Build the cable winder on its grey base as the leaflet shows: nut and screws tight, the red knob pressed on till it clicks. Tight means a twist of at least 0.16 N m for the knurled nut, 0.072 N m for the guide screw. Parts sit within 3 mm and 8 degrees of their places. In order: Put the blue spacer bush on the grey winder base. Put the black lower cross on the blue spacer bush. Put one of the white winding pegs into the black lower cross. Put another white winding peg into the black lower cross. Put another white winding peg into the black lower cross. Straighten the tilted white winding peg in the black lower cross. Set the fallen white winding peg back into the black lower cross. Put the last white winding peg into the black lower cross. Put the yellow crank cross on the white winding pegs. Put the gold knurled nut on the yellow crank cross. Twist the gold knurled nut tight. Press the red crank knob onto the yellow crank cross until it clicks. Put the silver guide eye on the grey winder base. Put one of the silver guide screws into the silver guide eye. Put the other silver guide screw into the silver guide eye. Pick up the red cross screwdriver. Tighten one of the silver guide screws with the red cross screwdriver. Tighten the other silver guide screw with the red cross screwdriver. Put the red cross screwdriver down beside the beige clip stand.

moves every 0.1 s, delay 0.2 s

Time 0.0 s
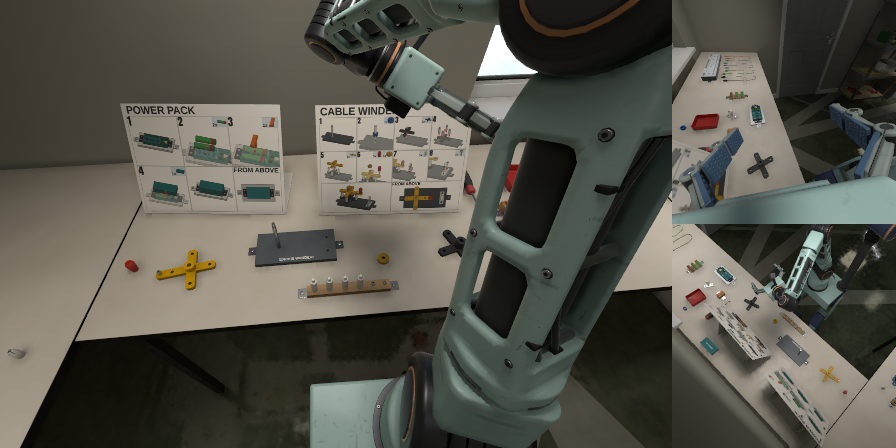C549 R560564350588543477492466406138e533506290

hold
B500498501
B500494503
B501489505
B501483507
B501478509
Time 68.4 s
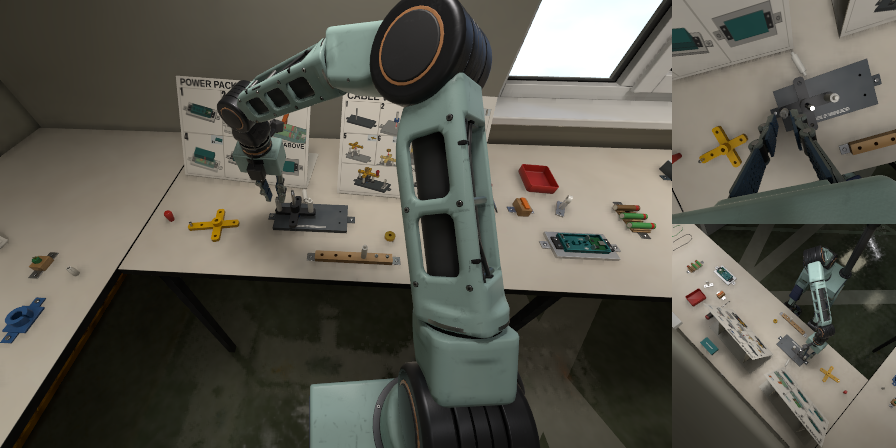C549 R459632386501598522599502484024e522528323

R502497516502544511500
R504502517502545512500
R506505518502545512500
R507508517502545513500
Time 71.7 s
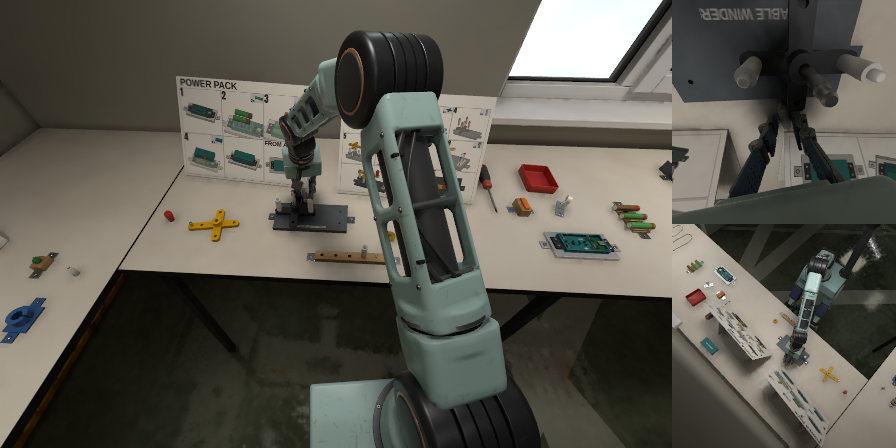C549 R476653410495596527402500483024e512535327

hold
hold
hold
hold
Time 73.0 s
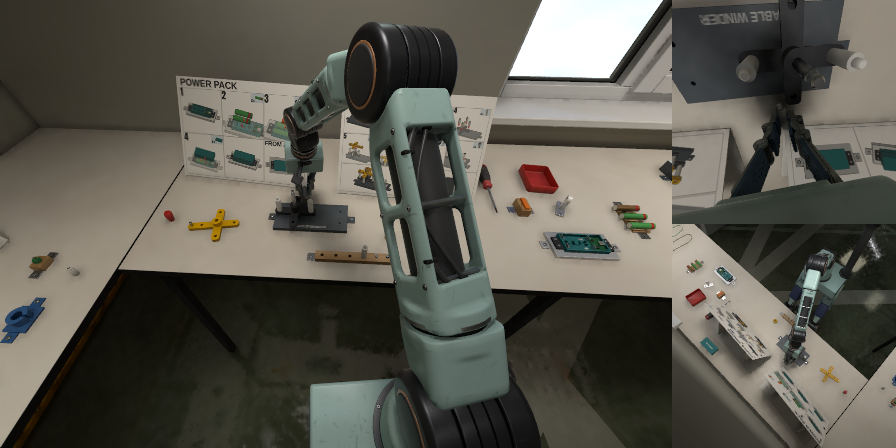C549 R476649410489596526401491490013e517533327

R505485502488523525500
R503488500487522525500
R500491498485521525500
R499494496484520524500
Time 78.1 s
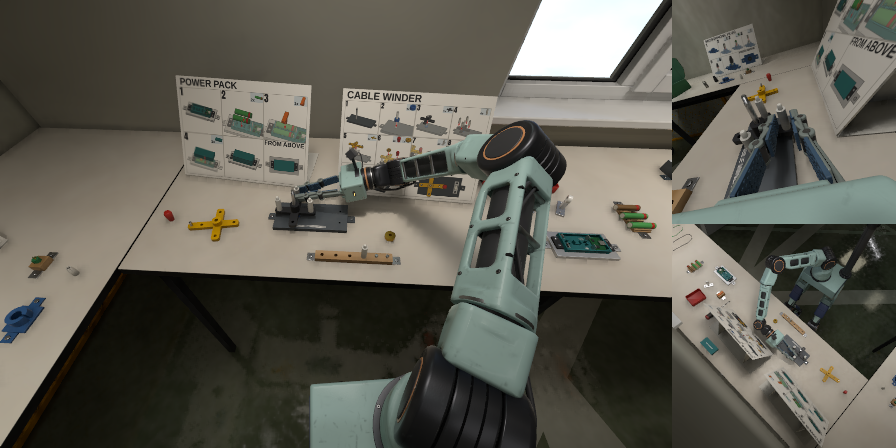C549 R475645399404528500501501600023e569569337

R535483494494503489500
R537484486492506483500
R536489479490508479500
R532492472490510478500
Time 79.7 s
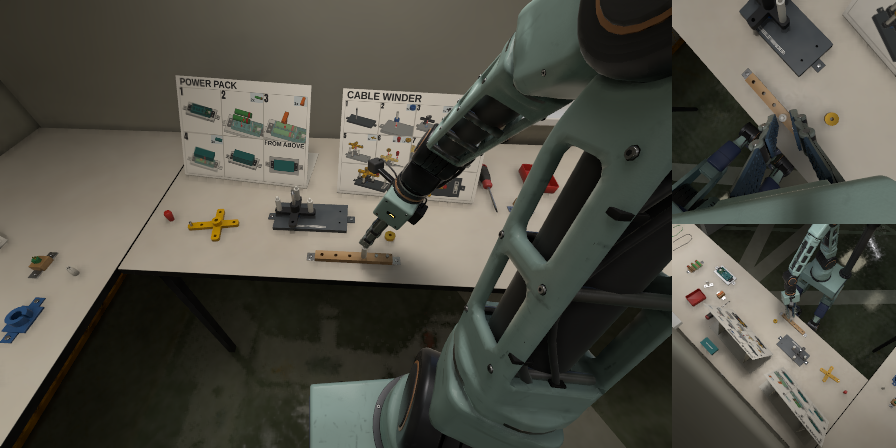C549 R520634351473595516553501585023e537504281

hold
hold
R500500500
hold
hold
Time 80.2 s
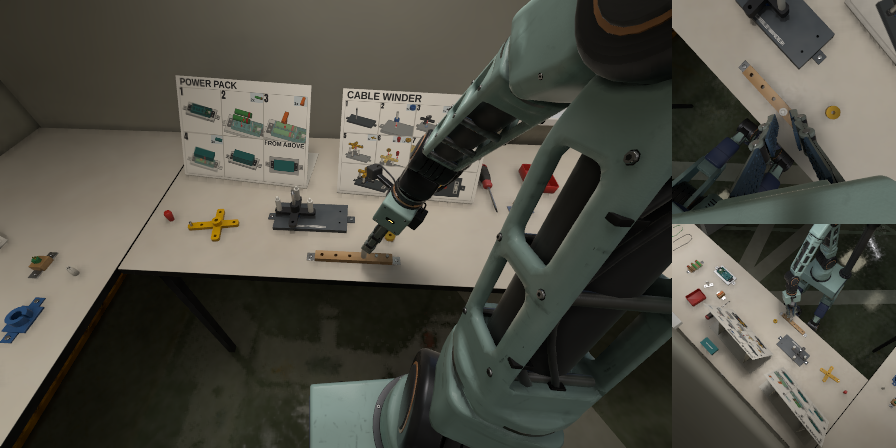C549 R521636349476596515553500585023e536503280

R499507500
R497513501
R495515501
R496515502
R497513502
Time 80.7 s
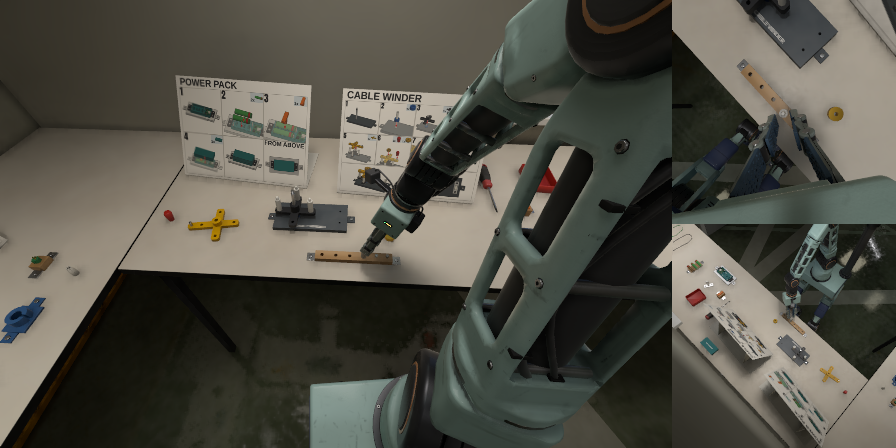C549 R520639350476596515553500585023e537504282

R498509501
R498504500
R499501500
hold
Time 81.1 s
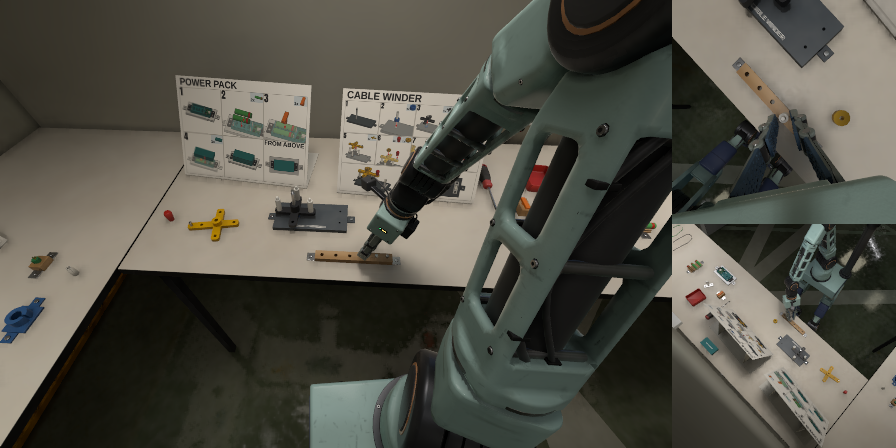C549 R519644350476596515553500585023e539506288

R500500500500500500477
hold
hold
hold
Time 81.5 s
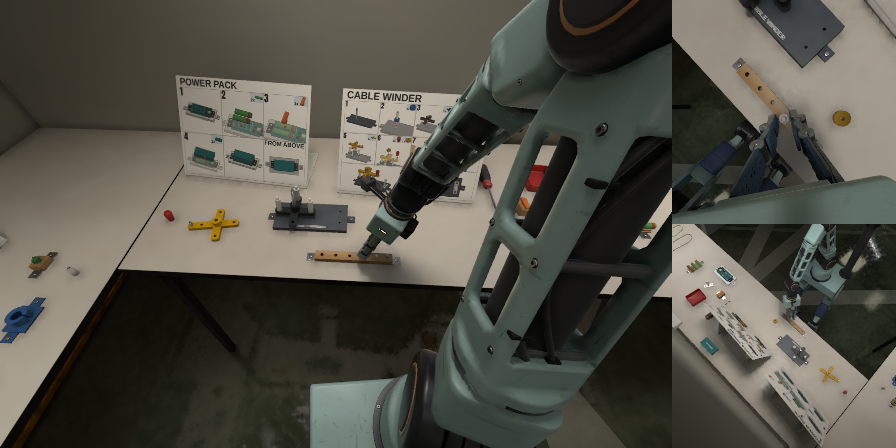C549 R519644350476596515553500585017e539506288

hold
hold
hold
hold
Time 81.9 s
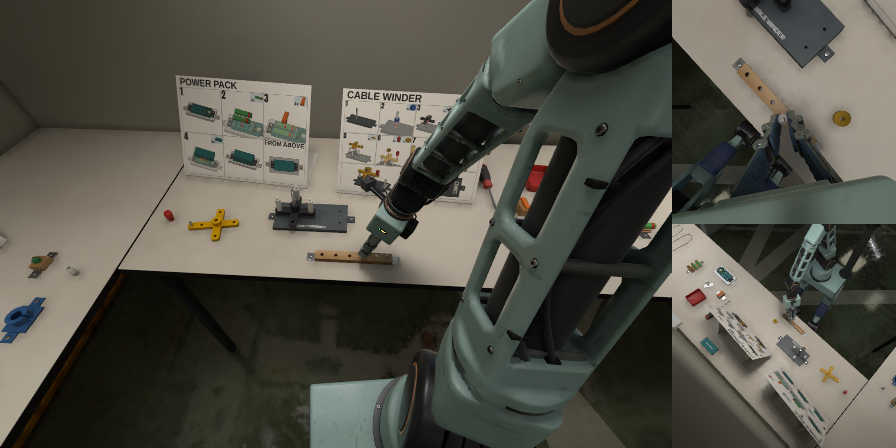C549 R519644350476596515553500585013e539506288

R499489501500501500500
R495479503500503500500
R481476509500506500500
R466480517499509500500
R457486523500510500500
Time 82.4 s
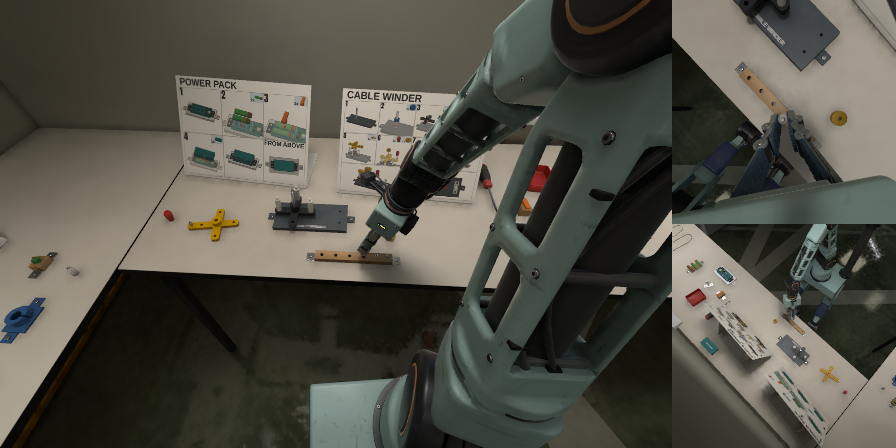C549 R518640351476596516555500583013e537505284

R454491524500510500500
R452493525501511501500
R452496525501510501500
R453498525501509501500
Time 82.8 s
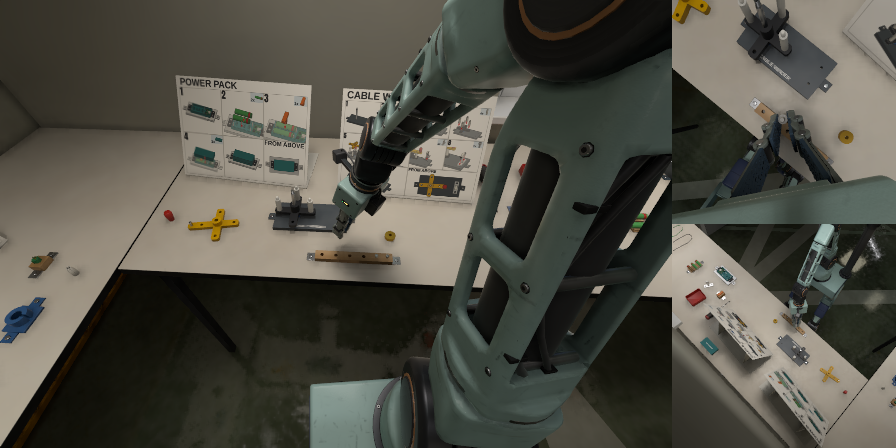C549 R501633360479596518566500575013e530505285

R456500523501509501500
R461503520501508501500
R469506516501506501500
R482508510e482506508
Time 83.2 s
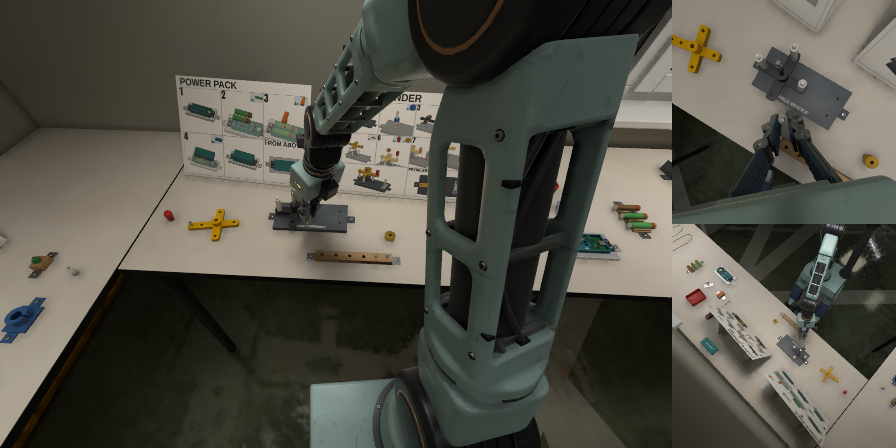C549 R480632371481596521576500565013e521509294

R491507505501501501500e486504503
R496505501501501500500
hold
hold
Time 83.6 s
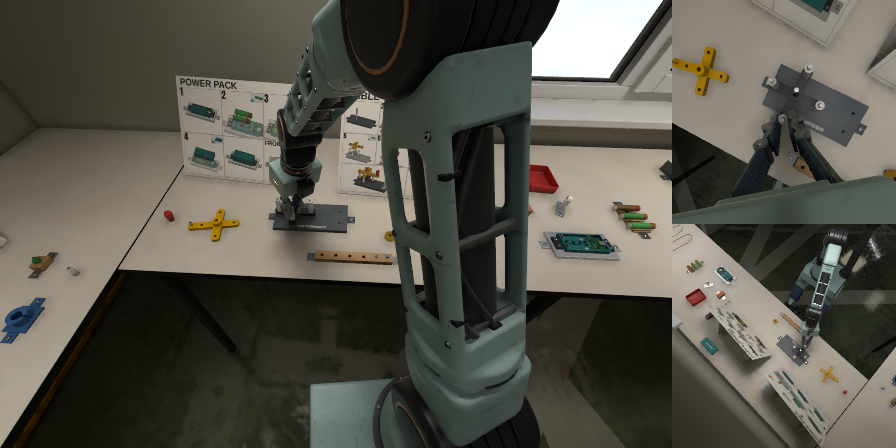C549 R471636376482596523580501560013e513512299

R500500500e496500499
Re496500499
hold
hold
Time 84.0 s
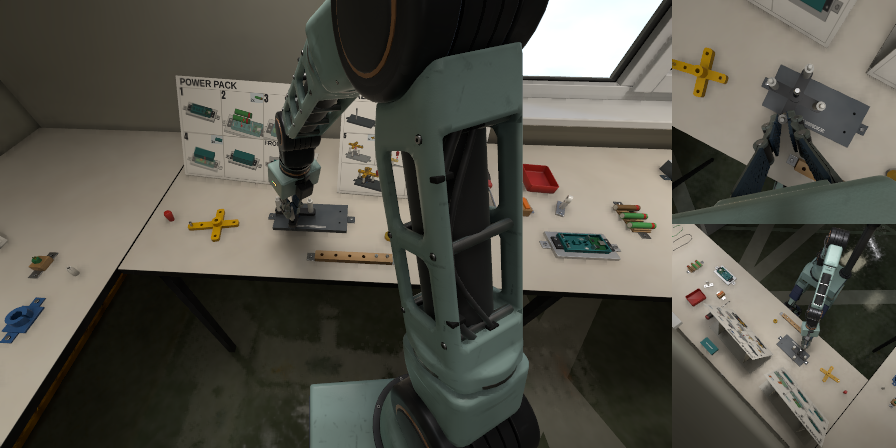C549 R471636376482596524580500560013e511512298

R500501500
R500502500499500500500
R501504500
R501506500e496502502
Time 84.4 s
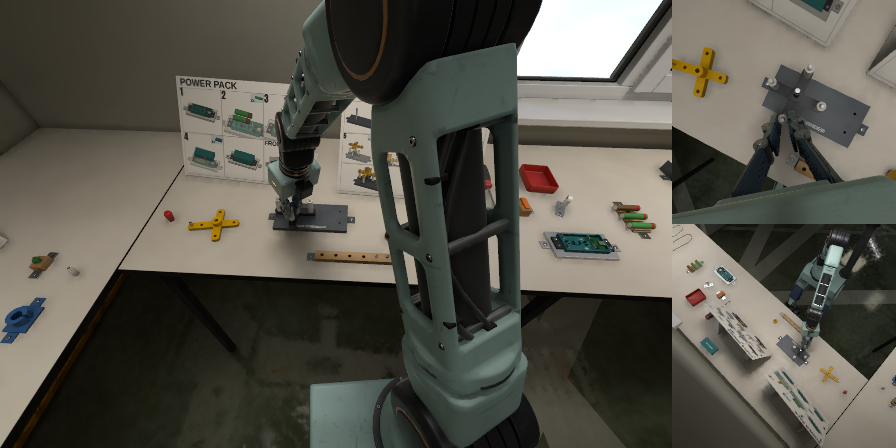C549 R471636376482596524580500560013e511512298

R500506500e494502501
R499505500e495502501
R500503500e497501500
hold
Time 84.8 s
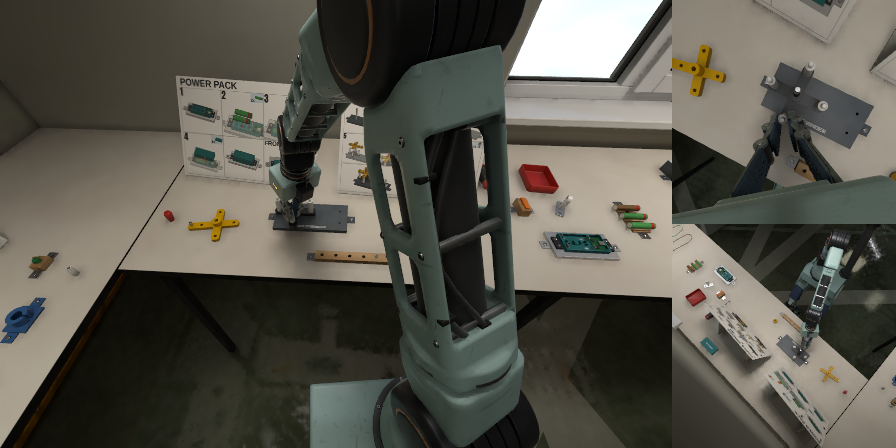C549 R471639376483596523580500560013e510513299

hold
hold
R500500500500500500514
hold
R500500500500500500509
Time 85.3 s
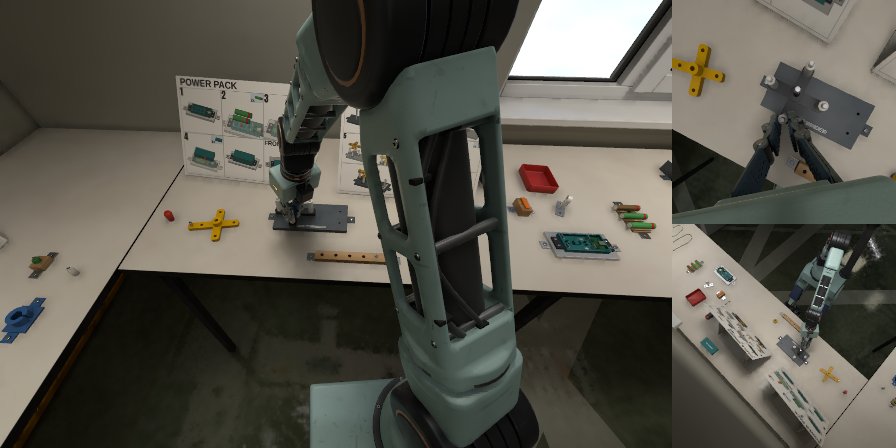C549 R471639376482596523580500560013e509513299

hold
hold
hold
hold
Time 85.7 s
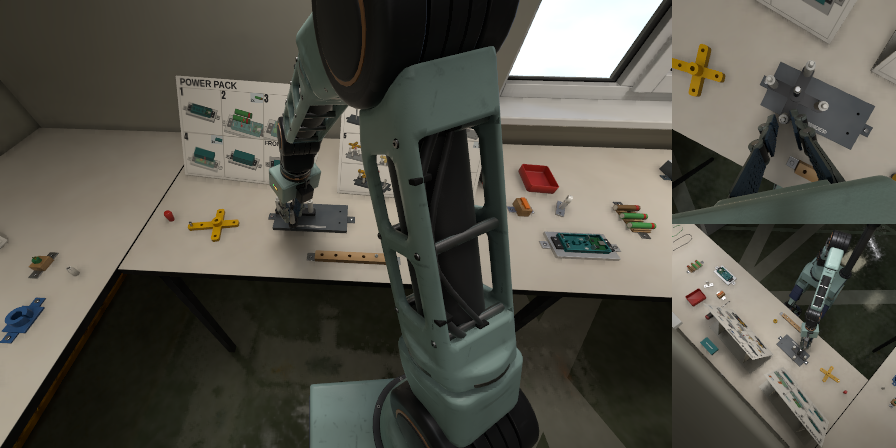C549 R471639376482596523580500560024e509513299

hold
R502489497
R504478495
R502473494500498500500
R496477495499495500520
R478486498499491499500
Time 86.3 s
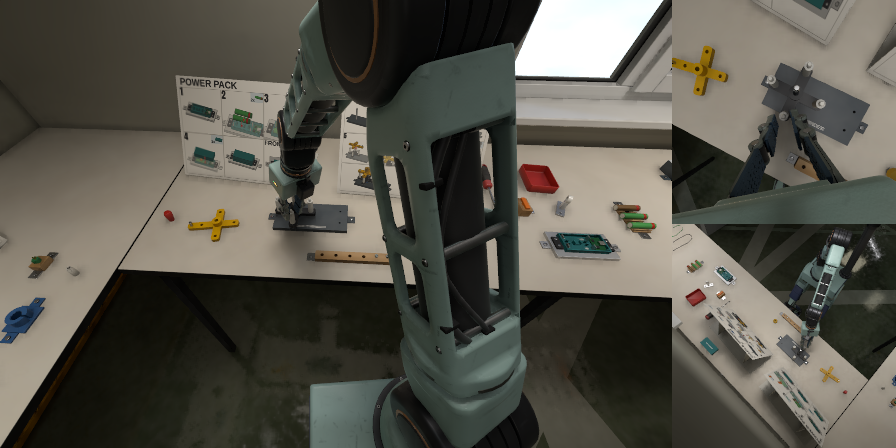C549 R472634375482596523580500560024e511511296

R460496502499488498500
R449505505499487498500
R446510506499487499500
R446513506499488500500
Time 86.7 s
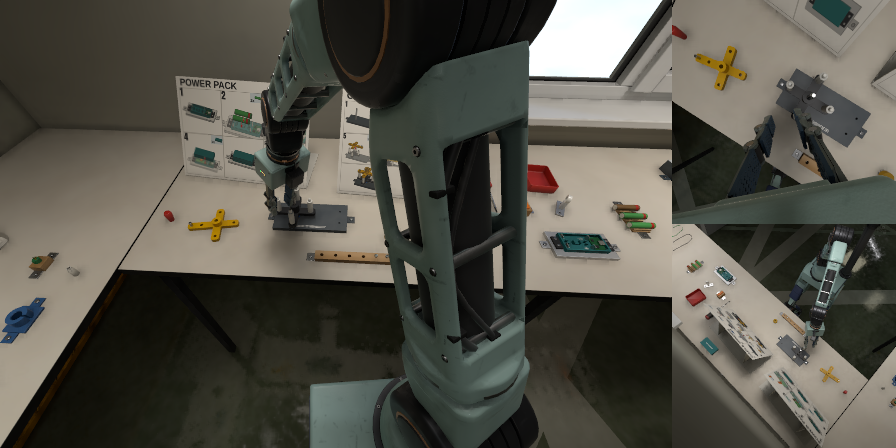C549 R463628374481596520572500569042e509511295

R447514507500488500500
R449515507500489500500
R453516506500490500500
R460516506500492501500
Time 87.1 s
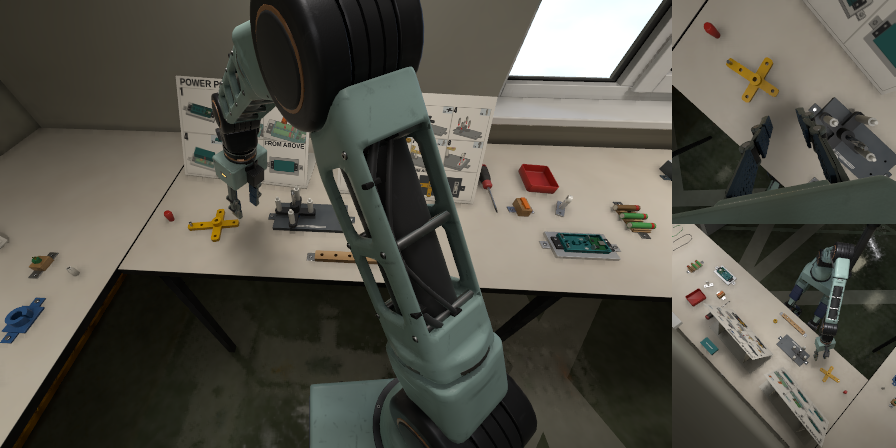C549 R439633377480597514558500582044e497521304

R469516505500495501500
R480513503501497501500
R489510502501498501500
R496505502
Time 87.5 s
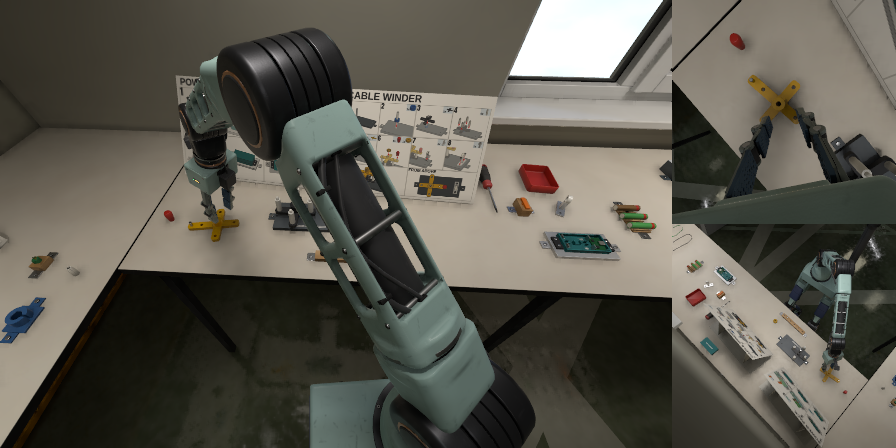C549 R422640379479597511548501588044e487532311

R499502501
hold
hold
hold
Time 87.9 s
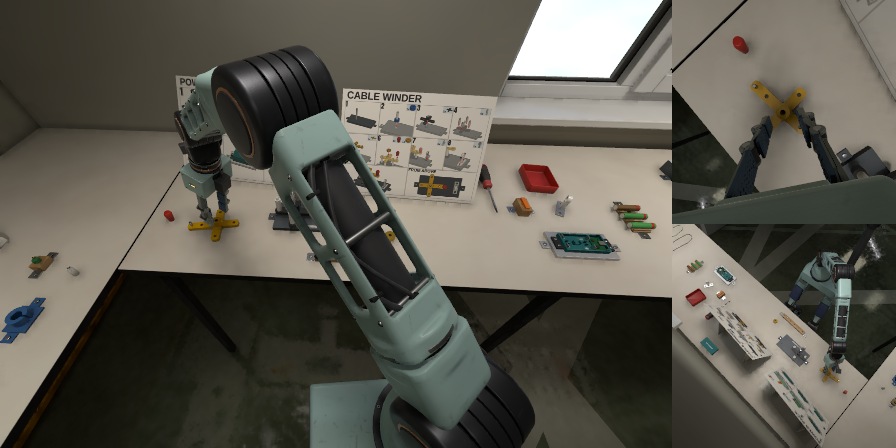C549 R419643380478597511546500589044e485535313

R498506501
R495511501
R495514501
R496513502
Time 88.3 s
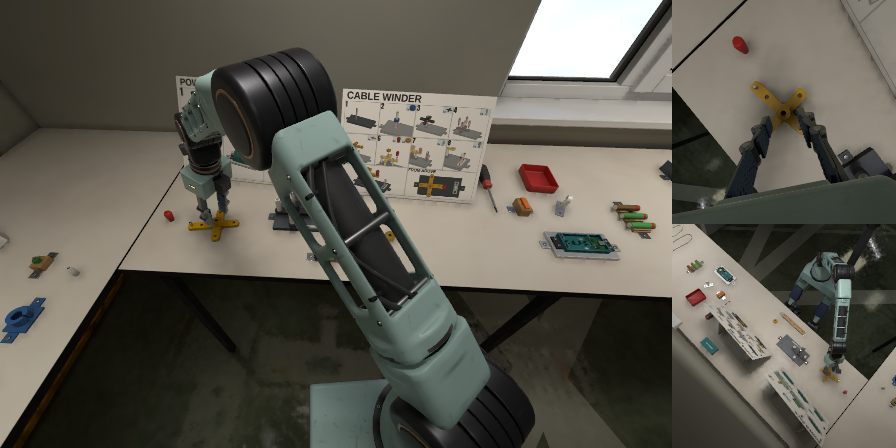C549 R418645380478597511546501589044e485536313

R497511502
R498507501
R499504500
hold
